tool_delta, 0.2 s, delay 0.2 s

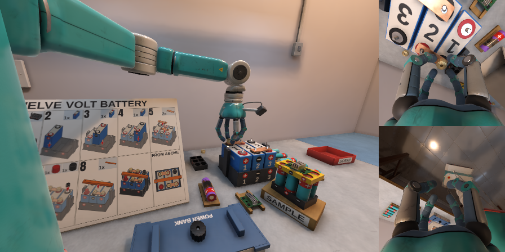R 457 -4 -172, 0 100 0, -99 0 -16, 31, tips 0 -23 124, 22 0 123, 0 22 123, -22 0 123. L 145 154 426, 0 100 0, 4 0 -100, 31, tips 0 22 123, 22 0 123, 0 -23 123, -23 0 123. Base. Head 46 14. Camera 279, 0 25 97, 100 0 0

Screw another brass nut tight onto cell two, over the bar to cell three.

R500500500t500500500i500500500m500500500r500500500 L463486473500500484501t500500500i500500500m500499500r499500500 B500500500
